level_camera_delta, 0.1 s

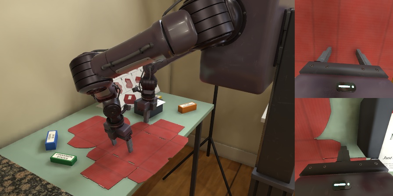R 3 619 1178, -5 100 4, 58 0 81, 0. L -98 615 937, 15 97 21, 81 0 -59, 80. Base. Camera 632, 1 39 92, 100 -1 0

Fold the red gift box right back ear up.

R498499498499500500501 L501512500500500500500 B500500500
